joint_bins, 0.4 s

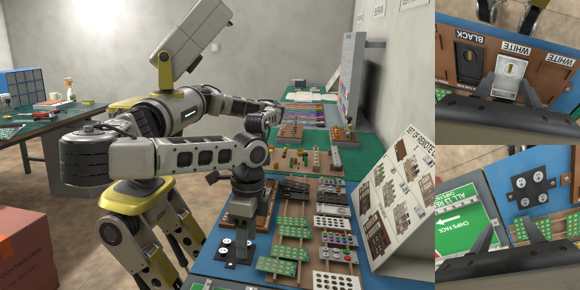R joints 112 71 -114 119 -85 84 -133, 369 -304 883, 0 0 -100, 1 100 0, 62. L joints 74 36 -83 131 76 -93 98, 303 81 836, 5 -6 -100, -7 100 -7, 55. Torso joints 330. Base. Camera 518 -908 1300, -32 90 -30, 94 33 -1

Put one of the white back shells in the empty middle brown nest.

128 128 128 128 128 128 128 144 126 129 127 130 125 129 129 124 128 128 128 128
